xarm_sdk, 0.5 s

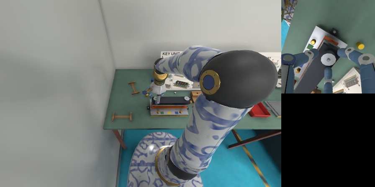R 411 52 129, 0 -1 -100, 100 2 0, 46, tips 0 -31 146, 27 15 146, -27 16 146. Base. Camera 15 151 687, 61 0 -79, 0 -100 0
arm.set_servo_cartesian([410.8, 51.6, 129.3, -179.7, 0.4, 91.1])
arm.set_gripper_position(275)
arm.move_thumb(0.0, -30.9, 146.3)
arm.move_index(27.1, 14.9, 146.5)
arm.move_middle(-26.7, 15.9, 146.2)
base.move(0.0, 0.0, 0.0)

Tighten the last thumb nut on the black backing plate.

arm.set_servo_cartesian([410.8, 51.9, 193.9, -179.8, 0.4, 91.1])
arm.set_gripper_position(517)
arm.move_thumb(0.0, -53.2, 146.4)
arm.move_index(45.8, 26.5, 146.6)
arm.move_middle(-45.4, 26.9, 146.5)
base.move(0.1, 0.1, 0.0)
